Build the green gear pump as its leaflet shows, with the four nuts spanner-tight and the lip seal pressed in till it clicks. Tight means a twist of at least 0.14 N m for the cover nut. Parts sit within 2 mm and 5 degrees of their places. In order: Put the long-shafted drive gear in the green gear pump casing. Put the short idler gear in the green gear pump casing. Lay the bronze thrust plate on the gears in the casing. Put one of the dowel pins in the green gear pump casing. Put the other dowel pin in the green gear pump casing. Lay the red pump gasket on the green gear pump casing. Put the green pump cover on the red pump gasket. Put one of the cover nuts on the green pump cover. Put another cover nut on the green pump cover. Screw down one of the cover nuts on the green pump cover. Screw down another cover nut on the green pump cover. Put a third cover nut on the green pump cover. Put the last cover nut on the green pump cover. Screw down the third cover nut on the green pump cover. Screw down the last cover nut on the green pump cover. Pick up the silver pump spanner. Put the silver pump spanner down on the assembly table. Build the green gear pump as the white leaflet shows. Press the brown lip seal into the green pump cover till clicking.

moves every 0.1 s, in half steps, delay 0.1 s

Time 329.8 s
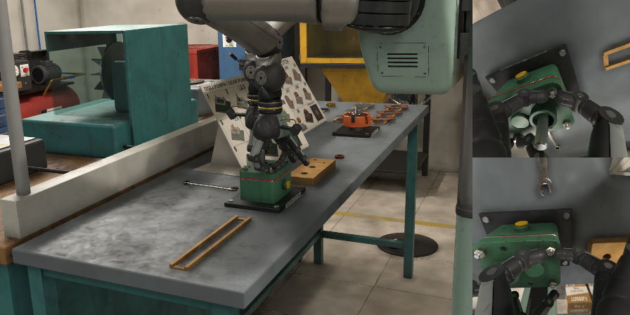C514 R514603647500600500546500589008t500486628i523602630m500511629r477601630e556497698 L520605619500600500419500442008t500515629i523402633m500489629r477403634e485498565

R503500497501598502500i500494505m500483490r500494505 L503500497498598501500t500494497i500503503m500508496r500504503
R503500497501600502500t500510494i500494505m500485491r500493505 L503500497498598501500t500493497i500502501r500505503e510474515
R503500497500594500500t500509495i500493505m500487492r500493504 L502500496500592500500t500493496i500502501m500510495r500504503
R503500497500560500500t500508495m500488493r500493504 L502500496500560500500t500492496i500503502r500505503
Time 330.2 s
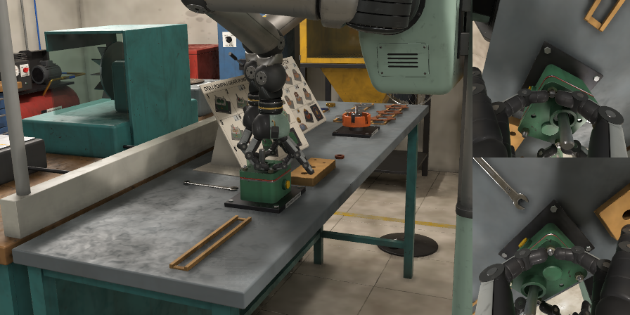C514 R514603647500600500593500536007t500486629i523594636m500511630r477593637e557501699 L520605619500600500401500510007t500514629i523405636m500489629r477408637e487492567

R502500499500520500500t500507496m500489494r500493504 Li500507504m500511494r500506503
Ri500497502m500490495r500493504 Lt500491495i500507504m500512493r500505503
Ri500496502m500491495r500494503 L502500499500500500500t500492496i500507504m500511494r500507504
Rt500506497i500497502r500494503 Li500507504r500506503
